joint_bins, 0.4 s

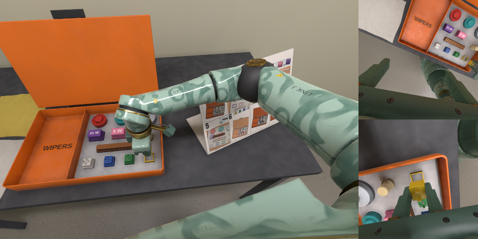R joints 75 11 -98 93 -139 96 -22, 391 9 95, 0 0 -100, -98 19 0, 27. L joints 121 64 -99 100 150 -128 83, 438 364 401, 0 0 -100, 0 -100 0, 110. Torso joints 392. Base. Head -17 54. Camera 118 -21 619, 56 -17 -81, -29 -96 0

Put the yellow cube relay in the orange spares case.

115 121 123 106 125 114 125 49 128 128 128 128 128 128 128 255 128 128 128 128 128 128
